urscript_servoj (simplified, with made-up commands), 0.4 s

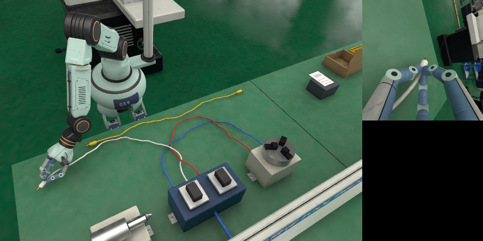R joints 36 36 113 44 -31 45, 425 -453 55, 32 -73 -60, -69 -62 38, 2, tips 0 -10 147, 5 3 145, -9 6 147. Torso joints 263. Base. Camera 1093 -252 951, -58 34 -74, 48 88 3
servoj([0.6231, 0.6278, 1.9674, 0.7739, -0.5325, 0.7848])
rq_move(252)
set_thumb([0.000, -0.010, 0.147])
set_index([0.005, 0.003, 0.145])
set_middle([-0.009, 0.006, 0.147])
set_torso([0.263])
set_base([0.000, 0.000, 0.0000])

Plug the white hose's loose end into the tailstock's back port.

servoj([0.6932, 0.5061, 2.0590, 0.2467, -0.5034, 1.0470])
rq_move(255)
set_thumb([0.000, -0.004, 0.144])
set_index([0.001, 0.000, 0.143])
set_middle([-0.002, 0.002, 0.143])
